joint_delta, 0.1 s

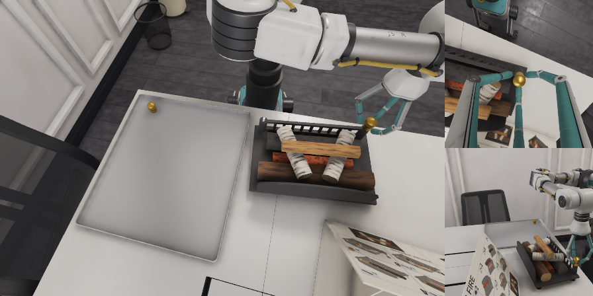R joints 103 -13 -96 77 -82 84 -164, 395 272 109, 0 0 -100, 29 96 0, 33, tips 0 -23 200, 20 12 199, -20 11 200. Torso joints 259. Base. Camera 792 -65 694, -45 -10 -89, -9 99 -7

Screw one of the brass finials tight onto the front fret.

R500500499500501499522494t500505500i498499500m504498500 B500500500
